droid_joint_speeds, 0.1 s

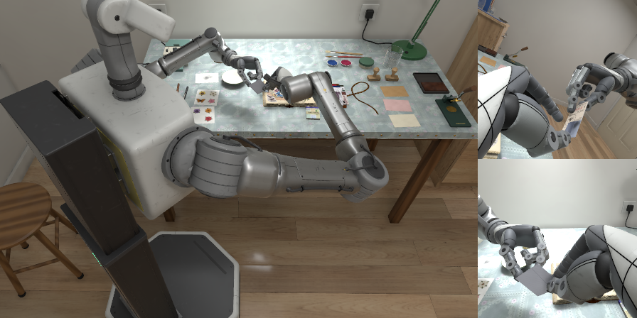R joints 55 39 -50 102 -121 42 -128, 591 78 914, -8 62 -78, 90 38 22, 0, tips 18 48 134, 18 58 135, 7 48 68, -11 46 60. L joints 30 40 -14 91 121 -69 3, 594 146 902, -52 -79 -32, -78 59 -21, 6, tips 16 -34 134, 17 -67 135, 7 -47 80, -11 -44 71. Torso joints 646. Camera -190 -584 1666, 46 48 -75, 71 -70 0

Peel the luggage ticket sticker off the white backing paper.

[0.00, 0.00, 0.00, 0.00, 0.00, 0.00, 0.00, 1.00, 0.000, 0.000, 0.000, 0.000, 0.000, 0.000, 0.000, 0.000, 0.000, 0.000, 0.000, 0.000, 0.04, -0.01, -0.01, -0.02, -0.01, 0.01, 0.02, 0.93, 0.000, 0.000, 0.000, 0.000, 0.000, 0.000, 0.000, 0.000, 0.000, 0.000, 0.000, 0.000, 0.000]
